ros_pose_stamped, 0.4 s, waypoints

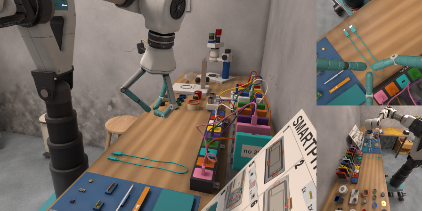R 448 -200 147, -16 15 -98, 93 35 -9, 12, tips 0 -12 168, 11 7 167, -10 6 168. Base. Camera 611 -766 409, -23 90 -36, 97 25 -1
pose: {position: {x: 0.4476, y: -0.2001, z: 0.1472}, orientation: {x: -0.568, y: -0.816, z: -0.019, w: 0.109}}
gripper: {position: 0.0118}
thumb: {thumb_x: 0.0000, thumb_y: -0.0122, thumb_z: 0.1678}
index: {index_x: 0.0108, index_y: 0.0065, index_z: 0.1673}
middle: {middle_x: -0.0105, middle_y: 0.0062, middle_z: 0.1676}
base: {forward: 0.0000, left: 0.0000, turn_left: 0.000}

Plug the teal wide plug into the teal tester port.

pose: {position: {x: 0.3354, y: -0.1788, z: 0.0258}, orientation: {x: -0.705, y: -0.688, z: 0.120, w: 0.124}}
thumb: {thumb_x: 0.0000, thumb_y: -0.0123, thumb_z: 0.1679}
index: {index_x: 0.0110, index_y: 0.0067, index_z: 0.1674}
middle: {middle_x: -0.0106, middle_y: 0.0064, middle_z: 0.1677}
base: {forward: 0.0000, left: 0.0001, turn_left: 0.000}
